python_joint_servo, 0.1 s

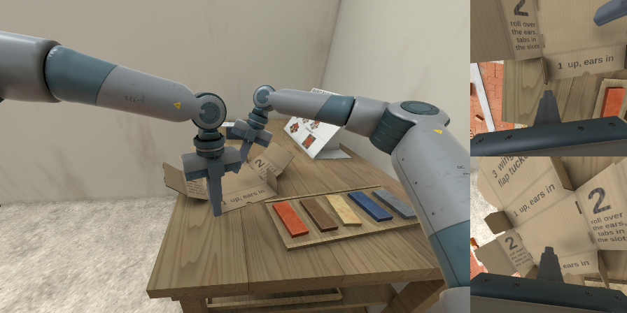R joints 108 31 -98 82 125 -80 69, 648 -89 59, -12 39 -91, -36 -87 -33, 0. L joints 127 14 -111 107 -51 71 -86, 472 -10 49, -10 -3 -99, 26 -97 0, 0. Torso joints 454. Base. Head -8 28. Camera 145 -13 389, 87 -12 -48, -14 -99 0
right.servo_j([1.893, 0.533, -1.715, 1.431, 2.186, -1.396, 1.212])
right.gripper.move(0.000)
left.servo_j([2.215, 0.246, -1.931, 1.869, -0.894, 1.247, -1.498])
left.gripper.move(0.000)
torso.move(0.454)
base.move(0.000, 0.000, 0.000)
head.move(-0.141, 0.496)

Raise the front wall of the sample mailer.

right.servo_j([1.878, 0.513, -1.725, 1.407, 2.197, -1.365, 1.280])
left.servo_j([2.213, 0.245, -1.932, 1.869, -0.896, 1.245, -1.499])
torso.move(0.455)
